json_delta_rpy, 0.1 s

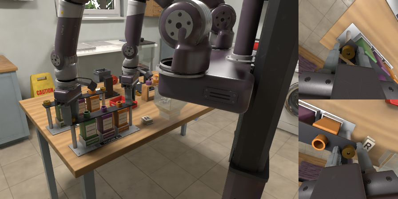R 362 -44 136, 0 0 -100, 23 -97 0, 37. L 455 210 136, 1 0 -100, 25 -97 0, 38. Base. Camera -103 690 521, 41 -82 -40, -88 -46 3

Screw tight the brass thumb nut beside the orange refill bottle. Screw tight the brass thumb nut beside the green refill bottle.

{"right": {"position": {"x": 0.4, "y": 0.0, "z": 0.2}, "rotation": {"roll": 0.0, "pitch": 0.1, "yaw": 0.2}, "grip": 0.21}, "left": {"position": {"x": -0.4, "y": -0.2, "z": 0.0}, "rotation": {"roll": 0.0, "pitch": 0.0, "yaw": -0.1}, "grip": 0.21}}
